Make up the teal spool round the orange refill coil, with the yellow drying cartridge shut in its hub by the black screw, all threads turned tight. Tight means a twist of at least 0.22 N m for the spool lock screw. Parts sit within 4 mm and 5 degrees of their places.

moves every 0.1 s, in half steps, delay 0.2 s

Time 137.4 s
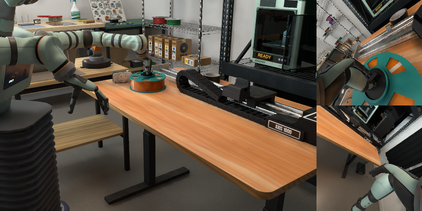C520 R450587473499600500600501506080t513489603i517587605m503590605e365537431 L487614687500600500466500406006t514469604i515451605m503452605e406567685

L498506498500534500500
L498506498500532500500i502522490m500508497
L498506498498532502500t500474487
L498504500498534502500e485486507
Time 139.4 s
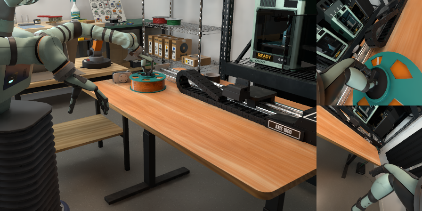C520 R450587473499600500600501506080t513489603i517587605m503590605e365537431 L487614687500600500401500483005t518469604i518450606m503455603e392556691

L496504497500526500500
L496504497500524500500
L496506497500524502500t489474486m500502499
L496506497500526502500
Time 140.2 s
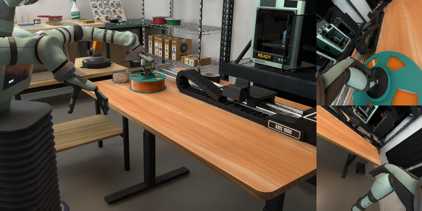C520 R450587473499600500600501506080t513489603i517587605m503590605e365537431 L487614687501600500402501517004t521469603i518449606m504456603e392561691

L494504497500524500500
L494504497500516500500
L496504499
hold
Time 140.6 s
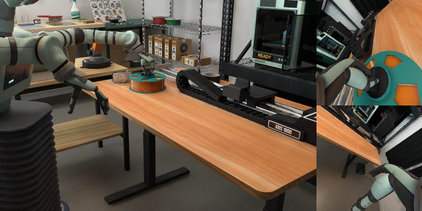C520 R450587473499600500600501506080t513489603i517587605m503590605e365537431 L487614687501600499405501532002t523468603i517449606m504459602e393565691

hold
hold
L496504499500514502500
L496504499500524502500
L496504499500526500500
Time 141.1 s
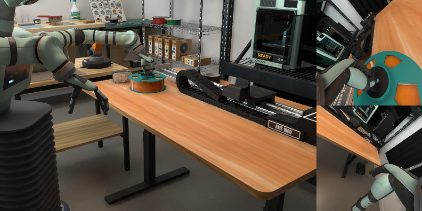C520 R450587473499600500600501506080t513489603i517587605m503590605e365537431 L487614687501600499406501533002t523468603i517449606m504459602e393566691

L494504499502524500500
L494504499502518502500
hold
hold
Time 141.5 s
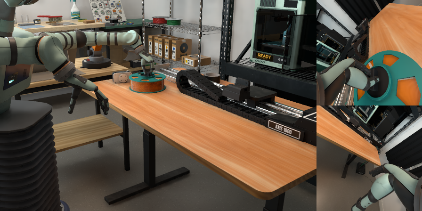C520 R450587473499600500600501506080t513489603i517587605m503590605e365537431 L487614687501600500412501547000t525467603i517449606m504460601e395569690

hold
hold
L498498500500500500500
hold
hold
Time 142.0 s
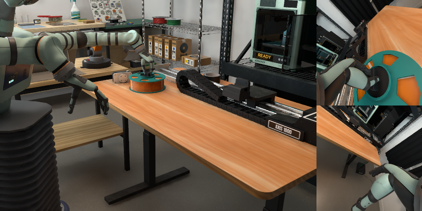C520 R450587473499600500600501506080t513489603i517587605m503590605e365537431 L487614687500600500413500549000t525467603i517449606m504460601e396570690

hold
L498496500500500500500
hold
hold
hold
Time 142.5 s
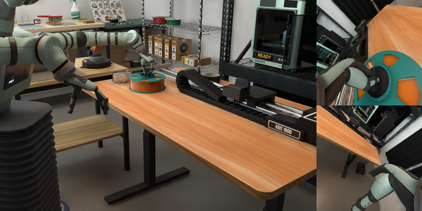C520 R450587473499600500600501506080t513489603i517587605m503590605e365537431 L487614687501600500412501548000t525468603i517449606m504460601e396569690

Lt489482492i500517493
Lt495495499i500505499
Lt500501500i500499500m500499500
Lt499501500i500498500m500498500
Lt498502500i500498500m500497500
Lt498503500i500497500m500497501
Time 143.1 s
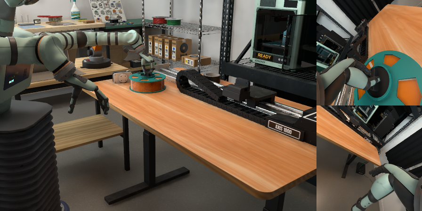C520 R450587473499600500600501506080t513489603i517587605m503590605e365537431 L488614687500600500412501548002t527469603i517448606m504460601e396569690

Lt495507501i500494500m500491502
Lt492515501i501488499m500484503
Lt489521500i501482498m500480503
Lt489516500i501489499
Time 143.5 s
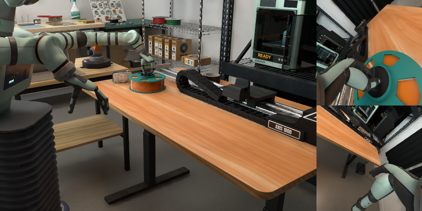C520 R450587473499600500600501506080t513489603i517587605m503590605e365537431 L487614687500600500412500548012t524473604i517443606m504454602e396570690

Lt493507500i500497500m500490501
Lt497500501i500503501
hold
L496490499500504500500t500498500m500498500
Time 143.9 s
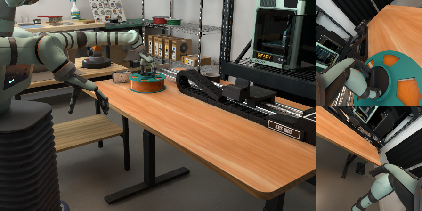C520 R450587473499600500600501506080t513489603i517587605m503590605e365537431 L487614687500600500412500548044t513490604i517431605m504436605e396570690

L494482499500506502500
L494468497
L492454497
L477440490
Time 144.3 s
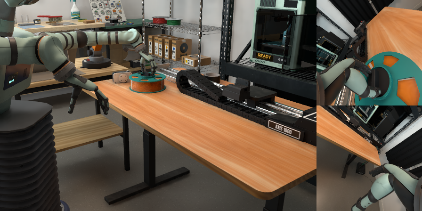C520 R450587473499600500600501506080t513489603i517587605m503590605e365537431 L487612687499600499414500551042t513488604i517433605m504433605e396569690

L458432483
L444432474e447436511
L437438467e447466511
L437444467e447504513
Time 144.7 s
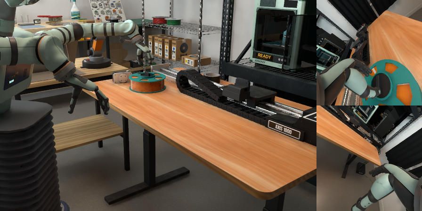C520 R450587473499600500600501506080t513489603i517587605m503590605e365537431 L481599684500600500414500550042t513488604i517433605m504433605e391559691

L444450472e458516511
L459460481
L471476489
L485486493
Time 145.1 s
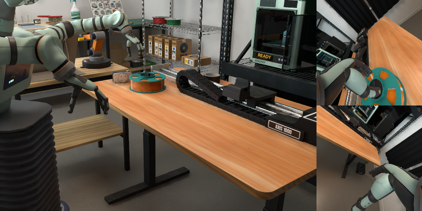C520 R450587473499600500600501506080t513489603i517587605m503590605e365537431 L469588678500600500414500550042t513488604i517433605m504433605e379557694

hold
L496496499
hold
hold
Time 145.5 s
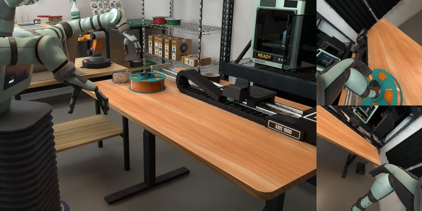C520 R450587473499600500600501506080t513489603i517587605m503590605e365537431 L467586677500600500414500550042t513488604i517433605m504433605e377559695

hold
hold
hold
hold
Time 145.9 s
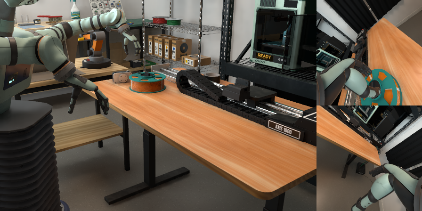C520 R450587473499600500600501506080t513489603i517587605m503590605e365537431 L467586677499600500414500550042t513488604i517433605m504433605e377559695

hold
hold
hold
hold
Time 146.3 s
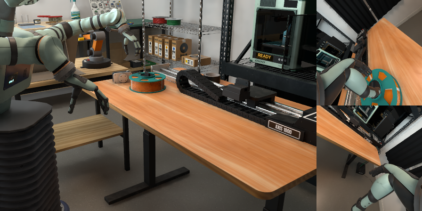C520 R450587473499600500600501506080t513489603i517587605m503590605e365537431 L467586677499600499414500550042t513488604i517433605m504433605e377559695

done
